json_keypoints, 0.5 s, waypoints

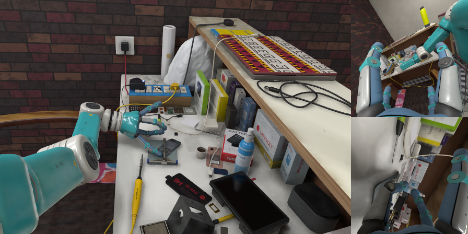R 591 -536 51, -1 -97 -23, -48 -20 86, 11, tips 0 -12 123, 96 0 108, 0 12 123, -83 0 118. L 336 63 327, 8 -99 -7, -95 -10 31, 126, tips 0 73 123, 73 0 123, 0 -73 123, -73 0 123. Camera -131 -443 528, 85 -16 -51, -14 -99 7
{"right": {"points": [591.7, -418.7, 78.1, 598.1, -532.5, 37.5, 583.4, -538.6, 63.9], "thumb": [0.0, -12.2, 123.5], "index": [96.2, 0.0, 108.3], "middle": [0.0, 12.0, 123.2], "ring": [-83.4, 0.0, 117.9]}, "left": {"points": [326.1, 182.6, 334.8, 266.9, 56.0, 349.1, 405.2, 70.5, 304.3], "thumb": [0.0, 72.7, 123.1], "index": [72.8, 0.0, 123.1], "middle": [0.0, -72.8, 123.1], "ring": [-72.8, 0.0, 123.1]}}

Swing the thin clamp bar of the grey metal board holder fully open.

{"right": {"points": [587.8, -421.9, 88.3, 594.4, -529.1, 32.2, 582.2, -539.8, 61.1], "thumb": [0.0, -13.2, 123.5], "index": [95.8, 0.0, 108.0], "middle": [0.0, 13.5, 123.7], "ring": [-118.7, 0.0, 73.9]}, "left": {"points": [329.1, 180.3, 334.3, 269.8, 53.7, 348.4, 408.0, 68.3, 303.4]}}
